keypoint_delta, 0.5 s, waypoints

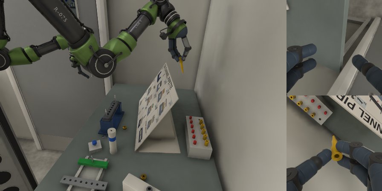R 168 184 698, 28 96 1, -62 17 77, 5, tips 0 -11 145, 12 11 147, -12 11 147. L -316 367 947, 51 85 15, -85 48 20, 50, tips 0 34 146, 12 -33 147, -12 -33 147. Base. Camera 533, 1 47 88, 100 -2 0

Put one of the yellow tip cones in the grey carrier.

R347491553495500488489502463t500504499i500497500m500497499 L500499500497503501504499499t500500500i500499499m500499499 B500500501
